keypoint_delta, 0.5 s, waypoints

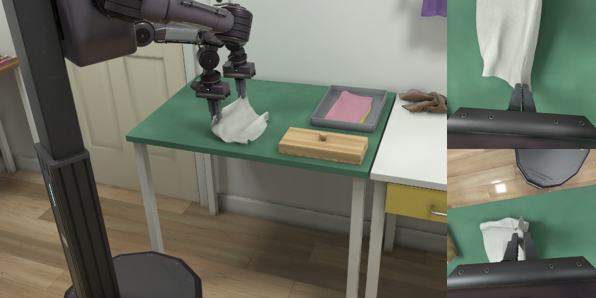R -79 773 1618, 6 100 -3, -89 6 46, 11. L 14 774 1787, 6 100 -3, -89 7 45, 2. Base. Camera 862, -3 49 87, 100 7 0

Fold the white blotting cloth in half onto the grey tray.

R528463489506498496514500490 L523462492514500492507499497 B500500500
